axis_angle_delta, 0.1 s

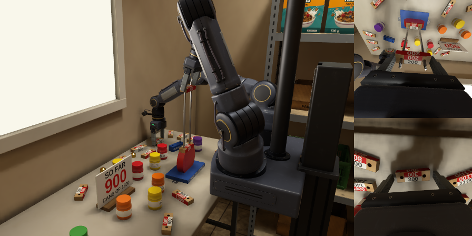R 648 -309 22, 0 0 -100, 13 -99 0, 107. L 360 -81 397, 28 0 -96, 0 100 0, 90. Base. Camera -139 987 626, 44 -85 -30, -89 -46 1

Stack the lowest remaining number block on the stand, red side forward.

right position: 0.0 0.0 -0.3; gripper: 8.4
left position: 0.0 0.0 -1.2; rotation: -0.04 -1.00 0.00 9.5; gripper: 8.4
base: 0.0 0.0 0.0
